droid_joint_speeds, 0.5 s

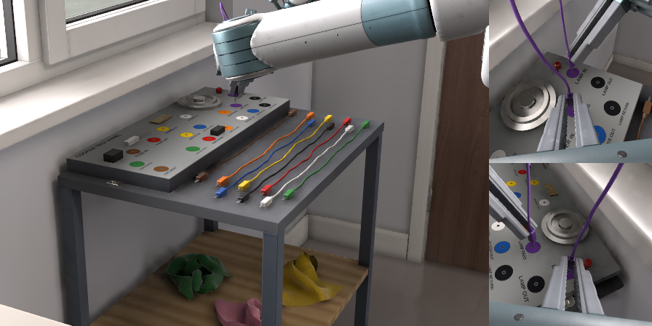R joints 77 50 -96 74 130 -37 -62, 768 -273 856, 38 65 -66, 86 -51 0, 11. L joints 73 11 -92 83 50 -38 31, 725 -177 857, 44 -61 -66, -81 -58 0, 11. Torso joints 692. Base. Camera -82 1503 1394, 39 -84 -36, -90 -43 1

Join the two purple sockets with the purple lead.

[-0.05, -0.02, 0.03, -0.04, 0.01, 0.01, -0.04, 1.00, -0.04, -0.01, -0.01, -0.03, -0.03, 0.03, -0.01, 1.00, 0.000, 0.000, 0.000, 0.000]
